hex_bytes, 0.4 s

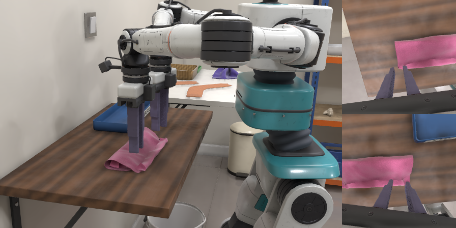R -28 371 1123, 0 100 0, 46 0 89, 36. L -80 361 922, 0 100 0, 24 0 97, 24. Base. Camera 434, 1 29 96, 100 -2 0

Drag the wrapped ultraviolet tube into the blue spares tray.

8686F97EA7F67F9B99A6F8A66BD748800800800CEF800800800
